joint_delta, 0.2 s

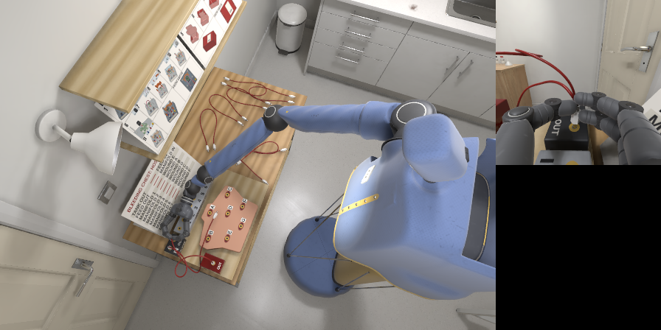R joints 57 8 -96 58 -2 36 147, 822 345 924, 0 99 -16, 100 -1 -4, 0, tips 0 -13 159, 15 3 160, -15 11 161. Torso joints 916. Base. Camera 389 439 2438, 14 -35 -93, -93 -37 0

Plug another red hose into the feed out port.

R498495500493500502499500t500512492i500491494m500489494 B500500500
